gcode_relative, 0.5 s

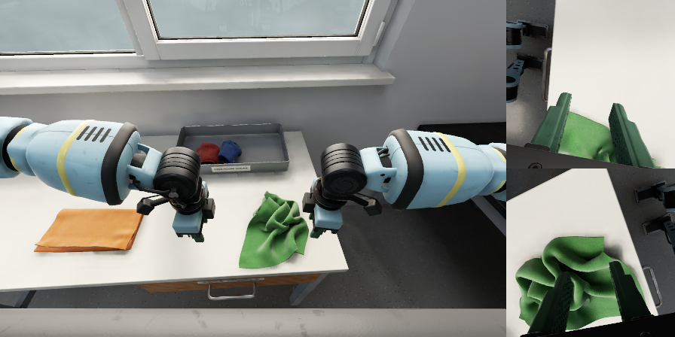R 391 -155 906, -1 1 -100, -99 13 1, 39. L 381 129 906, -1 0 -100, 100 -1 -1, 40. Base. Head 0 48. Camera 157 0 1379, 67 0 -74, 0 -100 0

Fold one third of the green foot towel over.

T1 G91 G1 X3.5 Y1.9 Z-52.2 A-0.1 B0.0 C-11.4 S38.9
T2 G91 G1 X-16.7 Y-65.6 Z-49.9 A0.3 B-0.3 C-1.5 S39.8
